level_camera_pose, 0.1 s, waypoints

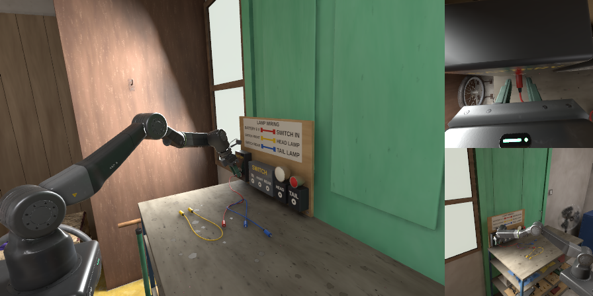R 50 381 1191, 38 91 18, 43 0 -90, 31. Base. Camera 450, -1 20 98, 100 7 0
R513595548538591518543500410031 B500500500

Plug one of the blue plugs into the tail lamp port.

R511593546538591517542500409031
